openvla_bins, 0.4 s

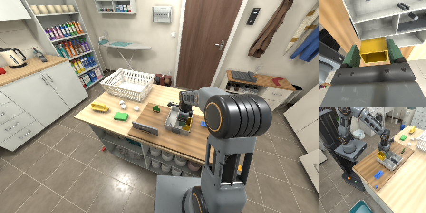R 154 88 702, 5 73 68, 35 -65 68, 69. Base. Camera 675, 0 -72 -69

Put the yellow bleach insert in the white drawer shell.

128 145 145 128 128 128 162 128 128 128
